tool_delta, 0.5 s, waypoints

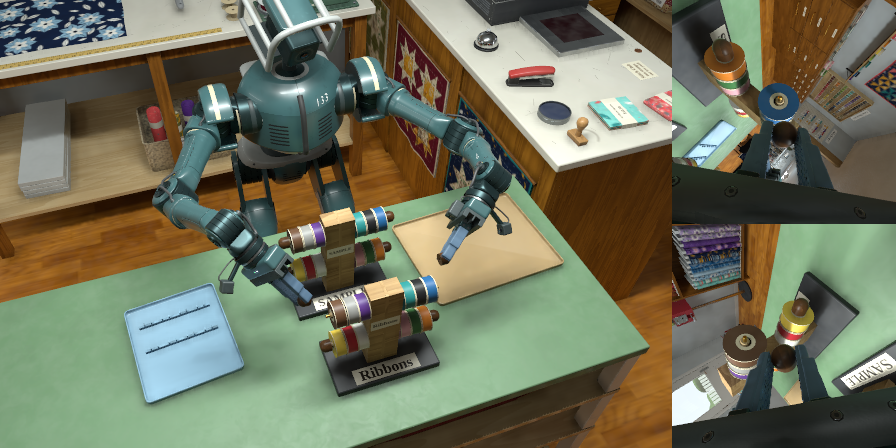R -77 1008 745, 69 66 -31, -55 75 36, 25. L 223 974 826, -55 34 -77, 14 -86 -48, 25. Base. Camera 1219, 0 73 69, 100 1 0

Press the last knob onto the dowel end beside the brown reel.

R504471490519494537490 L508494501496498498490 B500500500
